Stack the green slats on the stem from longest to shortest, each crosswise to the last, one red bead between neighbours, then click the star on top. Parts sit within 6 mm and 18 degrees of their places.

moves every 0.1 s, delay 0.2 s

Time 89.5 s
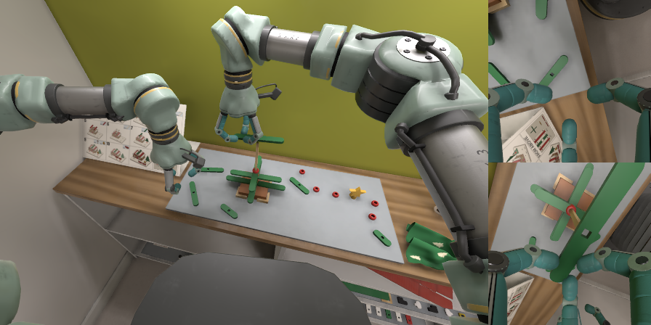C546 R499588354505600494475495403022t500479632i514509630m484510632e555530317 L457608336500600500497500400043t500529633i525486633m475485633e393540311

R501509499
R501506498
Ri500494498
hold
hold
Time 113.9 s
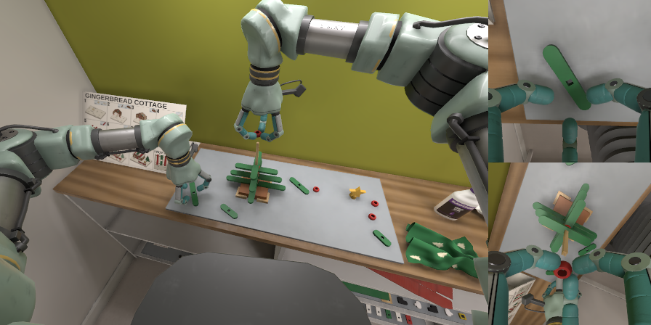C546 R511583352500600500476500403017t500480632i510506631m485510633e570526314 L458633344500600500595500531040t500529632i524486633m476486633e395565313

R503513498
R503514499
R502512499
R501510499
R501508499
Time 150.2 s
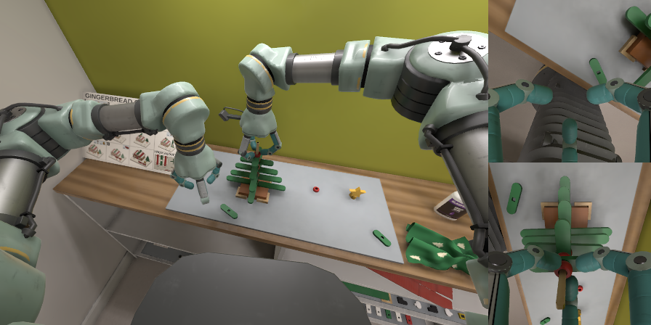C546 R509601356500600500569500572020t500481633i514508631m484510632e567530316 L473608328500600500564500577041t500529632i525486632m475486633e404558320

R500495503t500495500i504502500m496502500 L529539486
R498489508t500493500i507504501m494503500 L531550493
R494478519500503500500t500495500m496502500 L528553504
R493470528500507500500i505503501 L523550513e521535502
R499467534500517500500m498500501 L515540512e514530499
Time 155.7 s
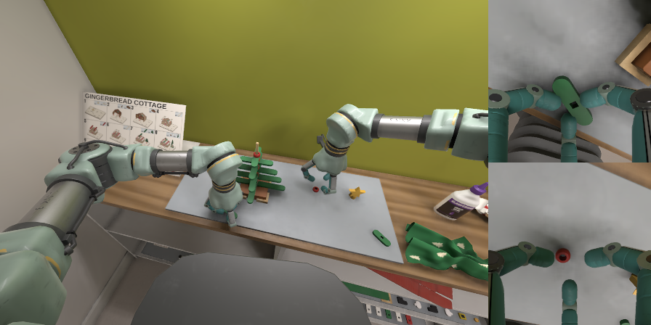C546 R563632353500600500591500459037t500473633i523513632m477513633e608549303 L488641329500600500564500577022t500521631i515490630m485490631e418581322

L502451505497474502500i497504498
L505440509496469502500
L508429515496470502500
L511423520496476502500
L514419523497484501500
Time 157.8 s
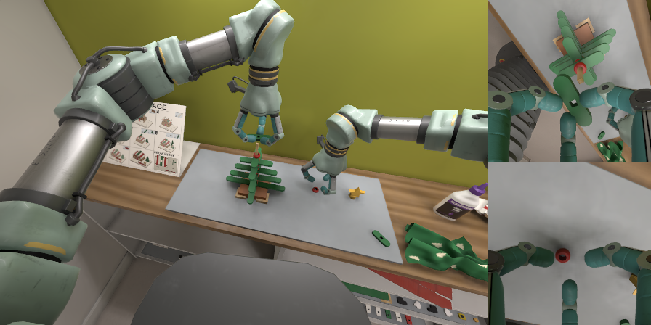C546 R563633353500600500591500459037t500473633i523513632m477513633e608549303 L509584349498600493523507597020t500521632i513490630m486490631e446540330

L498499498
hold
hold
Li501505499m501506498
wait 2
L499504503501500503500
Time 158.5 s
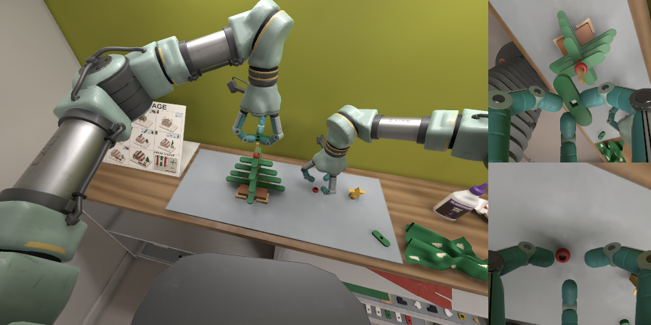C546 R563633353500600500591500459037t500473633i523513632m477513633e608549303 L509584349498600493523507597020t500521632i513490630m486490631e446541330

L499509507502499506500
L500513508503499508500
L500514507503499507500
L499513504502499505500
L499511501
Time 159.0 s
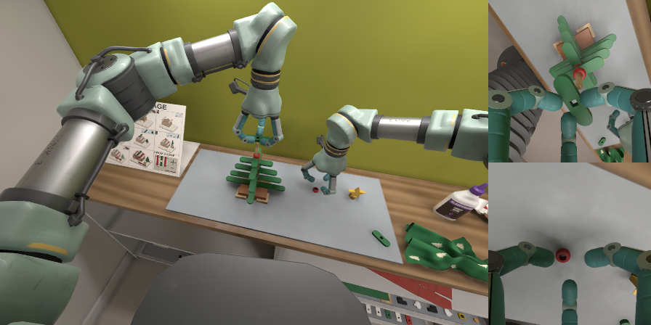C546 R563633353500600500591500459037t500473633i523513632m477513633e608549303 L509586351494600494522507597021t500521632i513491631m485490631e448540330

L499509499
L499507499
Lt500493496
hold
hold
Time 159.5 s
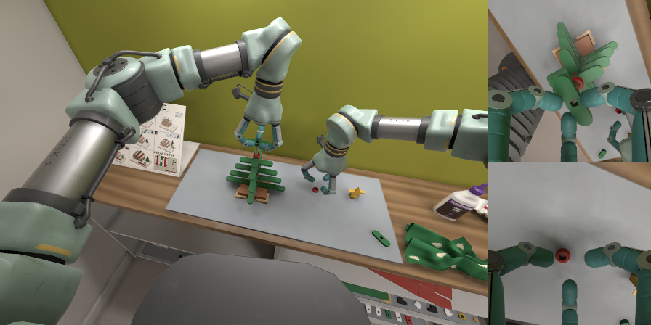C546 R563633353500600500591500459037t500473633i523513632m477513633e608549303 L509591352489599496521507598021t500521632i513491631m485490631e450542330

hold
R499505499 L499503499
R499512499 L499507499
R499518499 L499515499
R500518499 L499520499
R500514499 L499521499i501505500m501505499
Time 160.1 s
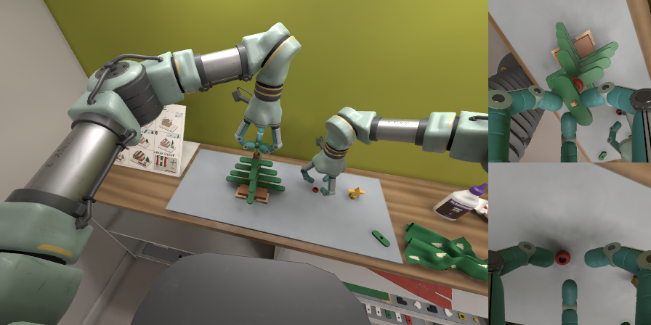C546 R563635353500600500591500459037t500473633i523513632m477513633e607550303 L509593352489599496521507598021t500521632i513491631m485490631e450543330

R500510499 L499517499
hold
hold
L499501498
hold
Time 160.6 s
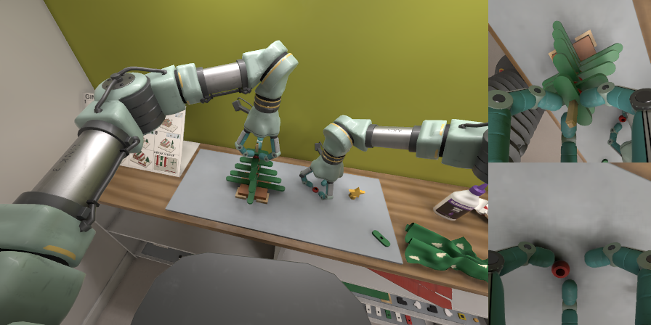C546 R564640353500600500591500459037t500473633i523513632m477513633e607554304 L509600352489599496521507598021t500521632i513491631m485490632e449548331

hold
L499499499
hold
Rt500505500i497498500m504498500 Lt500495497i501503499m501504498
R499499499t500512500i490494500m510494500 L499500499t500498499i500501500m500501500
R499500499t500503499i497499499m503498499 Lt500501500i501500500m499500500
Rt500501500i498499500m502499500 Lt500502500i502499500m498499500
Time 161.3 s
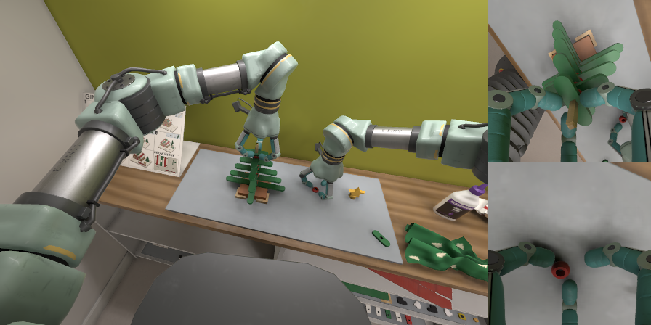C546 R564641353500600500591500459036t500474633i523513632m477513633e607554304 L509600352489599496521507598021t500521632i513491631m485490632e449548331

Rt500497500i498499500m501500500 L499499499t500504500i504498500m497498500
Rt500501499i496498499m504498498 L499494499t500504500i505497500m496498500
Rm504498498 L499485499t500507500i509496501m492496501
Rt500505500i497498500m504498500 L499471499t500504500i508497501m493497501
R499498498t500501500i500499500m500499500 L496460498i506498501e501476497
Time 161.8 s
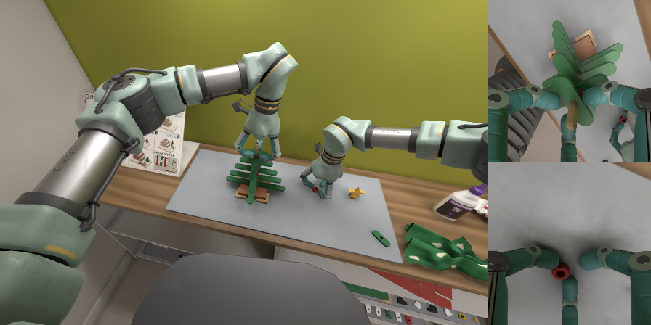C546 R564641353500600500591500459023t500479632i516509632m483510632e607554304 L509600352489599496521507598028t500525632i517489631m483488632e449548331

R499494498500501500500t500501499i499499499m501498499 L480462493m497499500
R499488498500503500500t500502498i498499499m503496498 L460471487
R499478499500508500500t500503499 L443484482500500499500
R498469500500514500500m502497499 L433494480501500497500
R495457500500521500500 L429501479502500495500
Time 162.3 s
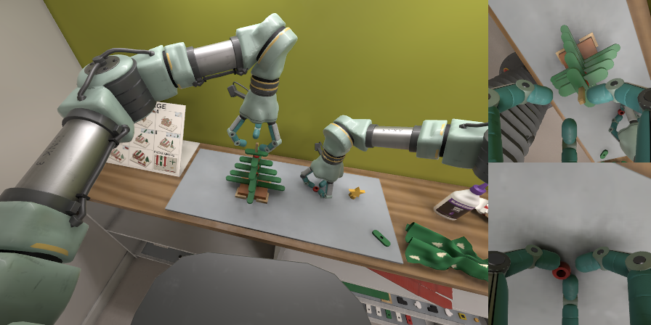C546 R563640352500600500591500458020t500480632i514508631m485510632e607553304 L505588351489599496521506598041t500529632i524486632m475485632e445540330

R491449499500526500500 L429504478502500494500
R478443499500530500500 L434504479502500493500e427520479
R464443499500531499500 L441503481502500494500
R452445498500532499500 L454501485502500495500
R446448498500532500500 L467500490
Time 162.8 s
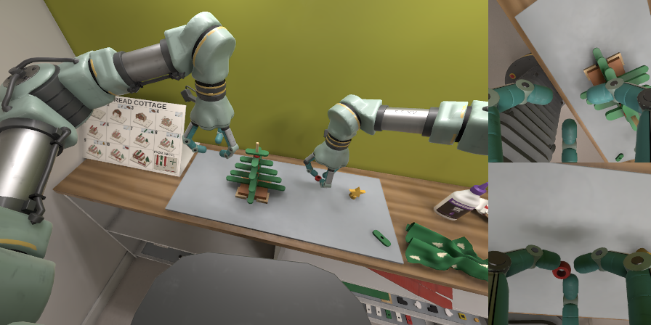C546 R561624353499600500576501435018t500480633i512507631m485510633e608545303 L479587343496600498521503598042t500529632i525486632m475485632e416543325

R443450498500532500500 L481499494
R443450499500532500500
R442451499500532500500
R442451498500532500500 L500499498
R442451498500532500500
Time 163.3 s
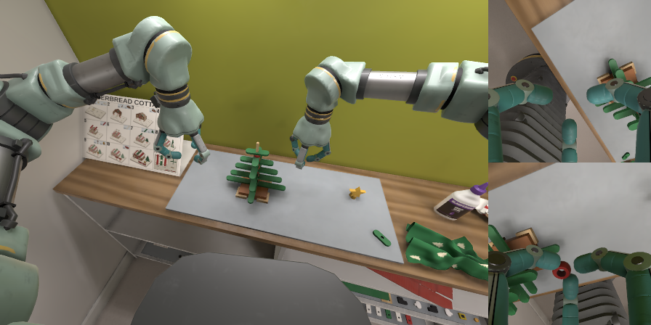C546 R542604353500600500543500410018t500480633i512507631m485510633e596534308 L467588340500600500521500598042t500529632i525486632m475485632e402547319

R442452498500532501500
R445457498500531501500
R450465497500529501500
R465482498500524500500
R481497498500518500500
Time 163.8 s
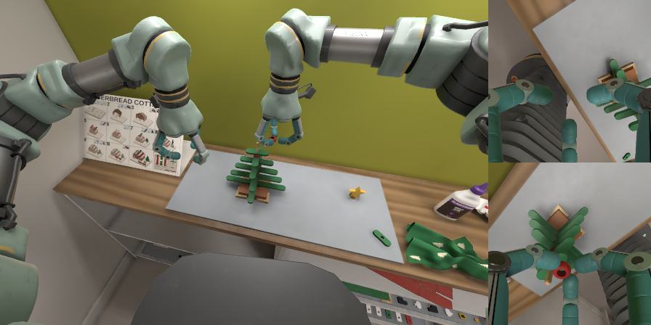C546 R519586352500600500501500400018t500480633i512507631m485510633e578524312 L467588339500600500521500598042t500529632i525486632m475485632e402547318

R493504499500511500500
hold
hold
hold
hold
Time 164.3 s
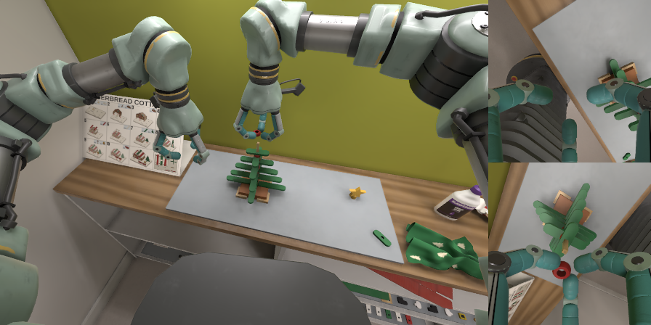C546 R510583352500600500477500403018t500480633i512507631m485510633e569523314 L467588339500600500521500598042t500529632i525486632m475485632e403547318

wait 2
R502500498 L502499499
R503500498
hold
L502498499
hold
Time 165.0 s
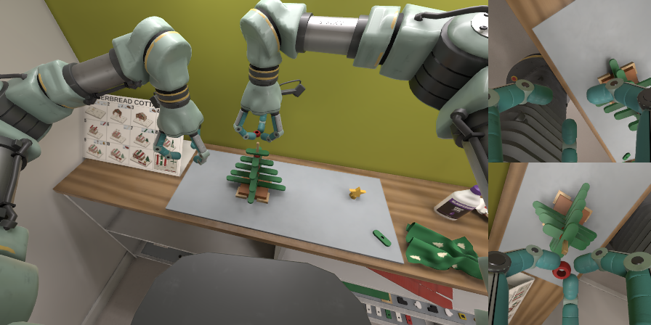C546 R510583352500600500477500403018t500480633i512507631m485510633e570523314 L467588339500600500521500598042t500529632i525486632m475485632e403547318

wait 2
R503503498
R504508498
R504512498
R503514498 L501499499
R502512498
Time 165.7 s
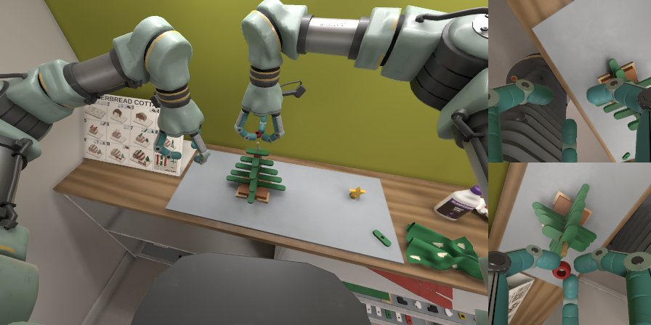C546 R511584352500600500477500403018t500480633i512507631m485510633e570524314 L467588339500600500521500598042t500529632i525486632m475485632e403547319

R501510498
R501509499
R501507499
R501505499
hold
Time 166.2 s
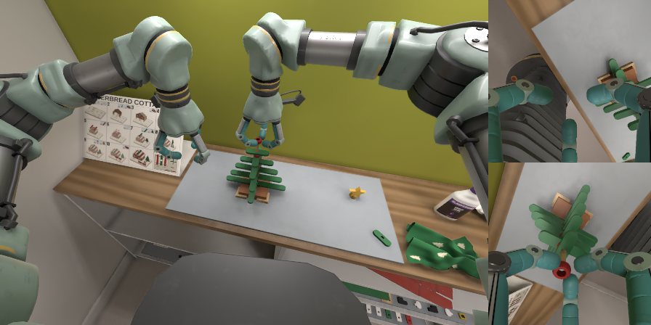C546 R512589352500600500477500403018t500480633i512507631m485510633e571527314 L467588339500600500521500598042t500529632i525486632m475485632e403547319

hold
hold
hold
R501505498
R501511498
R501517499
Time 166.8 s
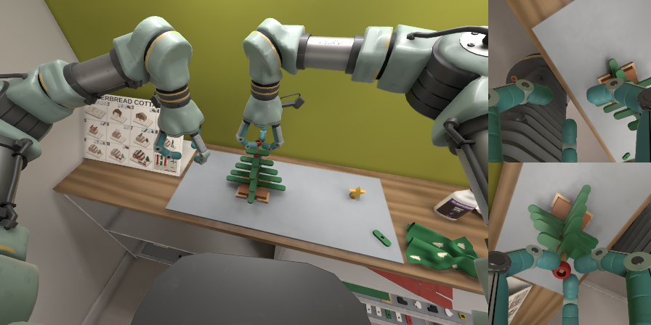C546 R512591352500600500477500403018t500480633i512507631m485510633e572528315 L467588339500600500521500598042t500529632i525486632m475485632e403547319

R501518499
R501513499
R501507498
hold
hold
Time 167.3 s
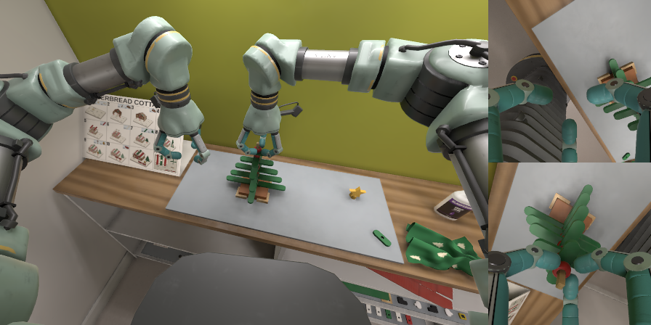C546 R512596352500600500477500403018t500480633i512507631m485510633e572532316 L467588339500600500521500598042t500529632i525486632m475485632e403547319

hold
Rt500502499m501497499
R501500499t500501500m500499500
Rt500499500i501500500m499500500
R501499498t500497500i502501500m498501500
R504495496500501500500t500496500i504502500m497502500
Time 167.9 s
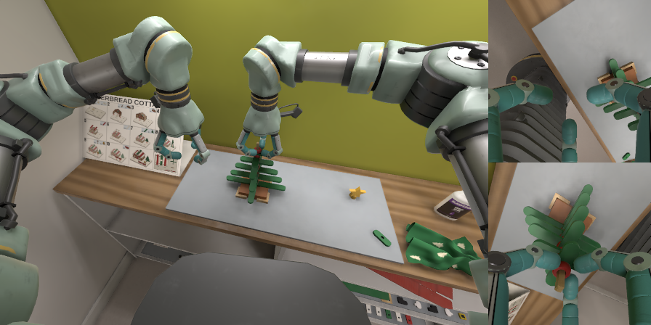C546 R512597352500600500477500403018t500480633i512507631m485510633e572532316 L467588339500600500521500598042t500529632i525486632m475485632e403547319

R508490492500503500500t500495500i504503500m496503500
R518484485500510500500t500494500i509506501m492504500
R529483477500517500500i508505502
R544493471500525500500i507504502
R555506468500531500500m498500500
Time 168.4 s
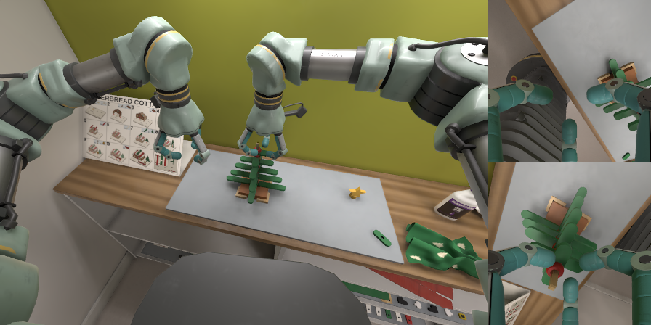C546 R515595349500600500472500404033t500473633i519511631m479513633e575531315 L467588339500600500521500598042t500529632i525486632m475485632e403547319

R562519467500535500500
R564526467500537500500
R565529467500537500500
R565530467500535500500
R565530467500529500500
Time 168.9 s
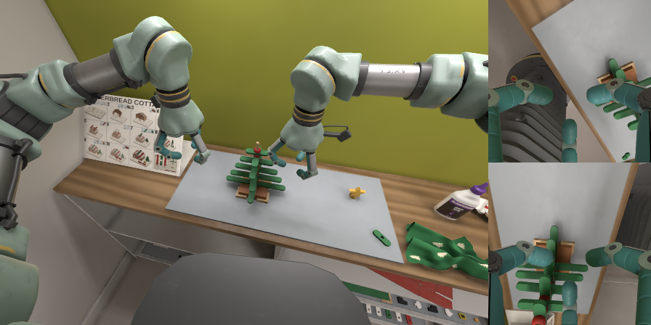C546 R536599338500600500435500424040t500471633i524514633m476514633e596533308 L467588340500600500521500598042t500529632i525486632m475485632e403547319

R564531467500521500500
R564531468500513500500
R564531467
R564530468
R564530467
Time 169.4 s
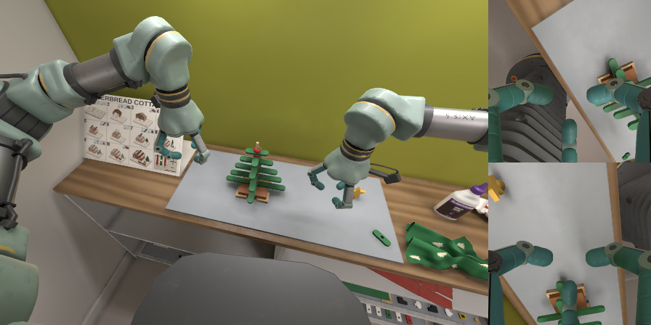C546 R561611326500600501414500449040t500471633i524514633m476514633e619543293 L467588340500600500521500598042t500529632i525486632m475485632e402547319

R564531468
R562531468
R558531471
R550530474
R534526482
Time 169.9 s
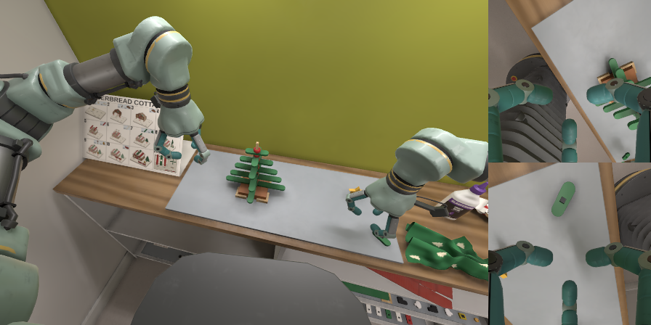C546 R585623314499600500413500450040t500471633i524514633m476514633e636551271 L467588340500600500521500598042t500529632i525486632m475485632e402547319

R519522489
R507514495
R502507498
hold
hold
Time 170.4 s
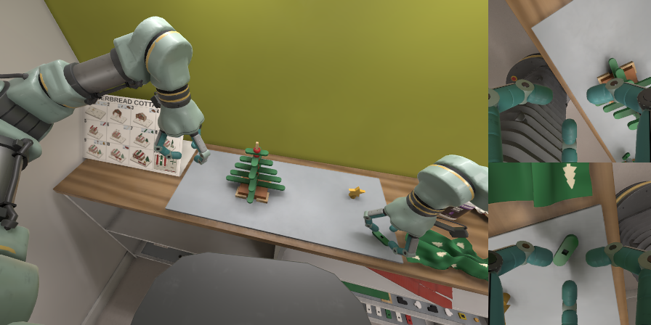C546 R596633309500600500413500450040t500471633i524514633m476514633e642555258 L467588340500600500521500598042t500529632i525486632m475485632e402547319

hold
hold
hold
R498498500
R497498500
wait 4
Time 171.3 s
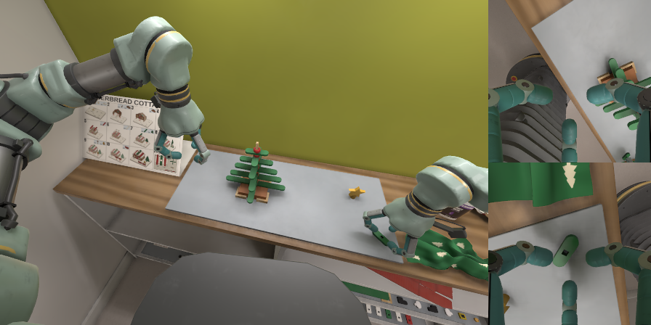C546 R596633309500600500413500450040t500471633i524514633m476514633e642556258 L467588340500600500521500598042t500529632i525486632m475485632e402547319

R499506499
R499513500
R499519500
R500519499
R500515499
R499510499
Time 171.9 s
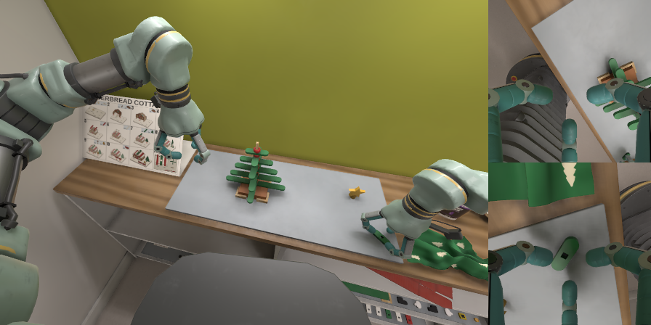C546 R596636309500600500413500450040t500471633i524514633m476514633e641557259 L467588340500600500521500598042t500529632i525486632m475485632e402547319

R499505499
R499502499
hold
hold
R500501498t500510500i493496500m507496500
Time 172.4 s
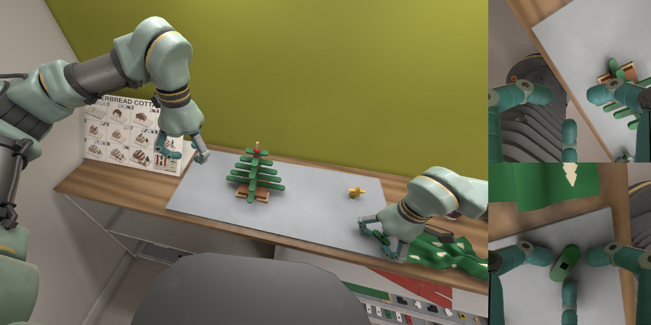C546 R596641309500600500413500450040t500471633i524514632m476514633e641559260 L467588340500600500521500598042t500529632i525486632m475485632e402547319

Rt500503499i499499499m502499499
Rt500504498i496498498m504498498
Rt500504498i494496497m506497497
Rt500505498i493496497m507496497
R500499498
Rt500504499i496498499
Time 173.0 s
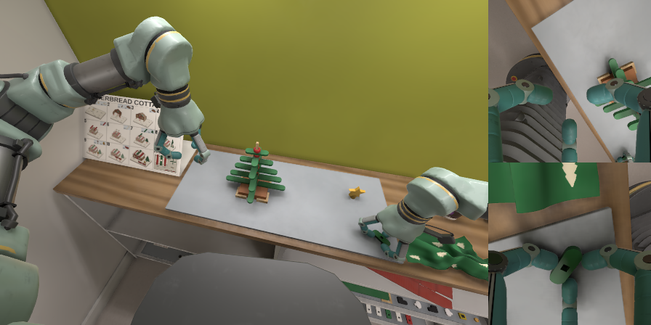C546 R596641309500600500413500450027t500478631i518511630m482511630e641559260 L467588340500600500521500598042t500529632i525486632m475485632e402547319

R500498499
R499495500t500504499i497497499m503497499
R499490500t500505499
R499480501i497496498m503496499
R497469501500501500500
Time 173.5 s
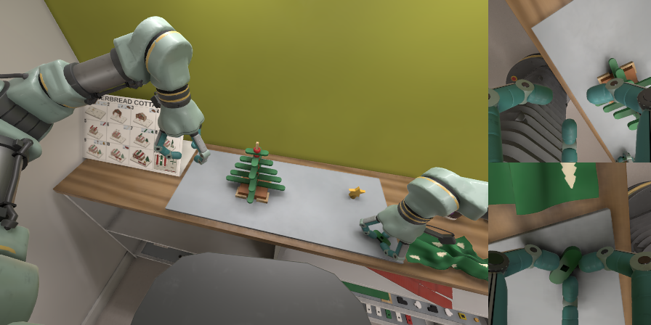C546 R596641309500600500413500450023t500479631i516510631m484510630e641559259 L467588340500600500521500598042t500529632i525486632m475485632e402547319

R489460505499504500500
R479455510499507500500t500506497i497495498e493481519 Le502501501
R464455518499510501500e485480536
R452456524499512501500
R443459528499514501500
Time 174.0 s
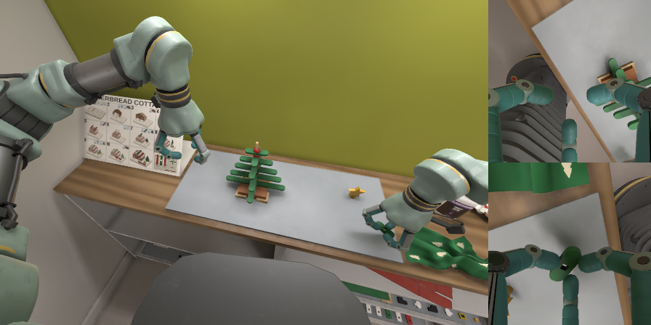C546 R593628311500600500411499454021t500479632i515510631m486510631e641555261 L467588340500600500521500598042t500529632i525486632m475485632e402547319

R439461530500514501500
R437463531500515501500
R436464531500515502500i498494498m500496499
R436464531500515502500
R436465531500515502500
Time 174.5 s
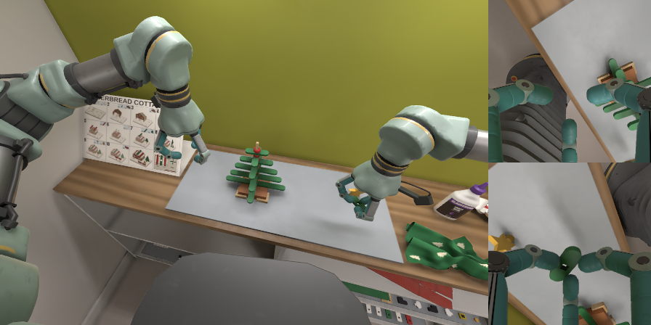C546 R571613322498600499404498471021t500479632i515510631m486510631e631548280 L467588340500600500521500598042t500529632i525486632m475485632e402547319

R437464531500514501500
R437464531500515501500
R437464531500515502500
R437465530500515502500
R437465531500514502500
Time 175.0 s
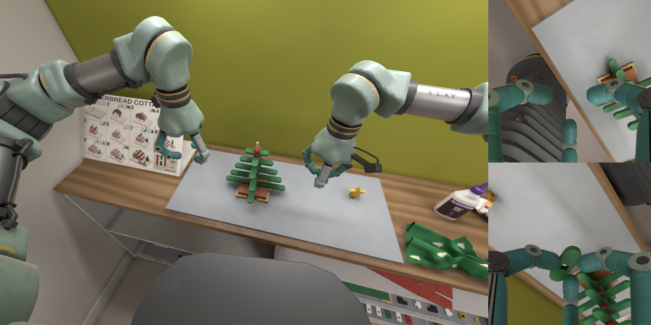C546 R547600334497600499400497491021t500479632i515510631m486510631e612542299 L467588340500600500521500598042t500529632i525486632m475485632e403547319

R437464531501514502500i499494498m499496500
R437465531501515502500
R437466530501515502500
R441471529501513501500
R447478525500511501500
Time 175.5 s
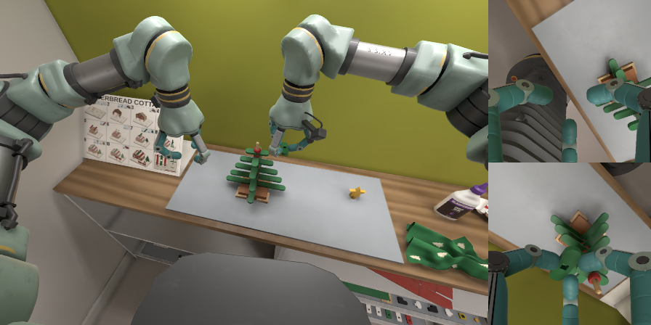C546 R522587347494600500401494510021t500479632i515510631m486510631e589535311 L467588340500600500521500598042t500529632i525486632m475485632e403547319

R463490518501508501500
R480502509
R493506503
hold
hold
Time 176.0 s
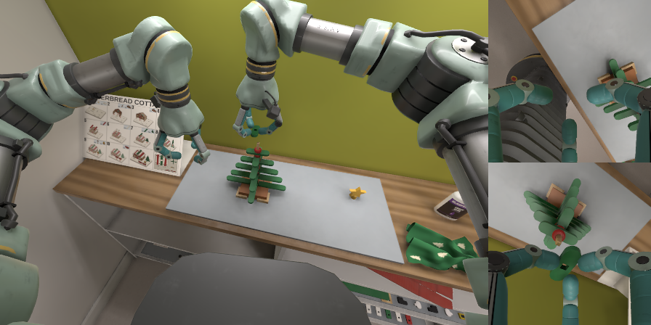C546 R506582355494600501403493523021t500479632i515510631m486510631e569531316 L467588339500600500521500598042t500529632i525486632m475485632e403547319

hold
hold
hold
hold
R503499498
